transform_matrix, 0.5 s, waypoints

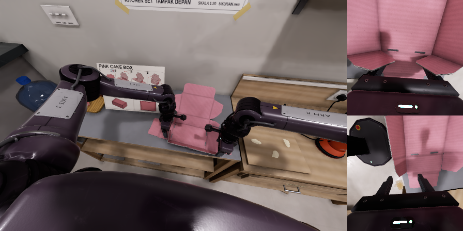R 377 -159 88, 0 0 -100, 100 -5 0, 69. L 467 127 15, 0 0 -100, -100 5 0, 99. Base. Head 13 54. Camera 124 15 657, 57 13 -81, 22 -98 0
right matrix: 0.053 0.999 0.001 0.377 0.999 -0.053 -0.002 -0.159 -0.002 0.001 -1.000 0.088; gripper: 0.069
left matrix: -0.048 -0.999 0.000 0.467 -0.999 0.048 0.003 0.127 -0.003 0.001 -1.000 0.015; gripper: 0.099
base: 0.000 0.000 0.000
head: 0.220 0.949

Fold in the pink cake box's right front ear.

right matrix: 0.053 0.999 0.001 0.426 0.999 -0.053 0.006 -0.148 0.006 0.001 -1.000 0.038
left matrix: -0.048 -0.999 0.000 0.466 -0.999 0.048 0.002 0.127 -0.002 0.000 -1.000 0.008; gripper: 0.100
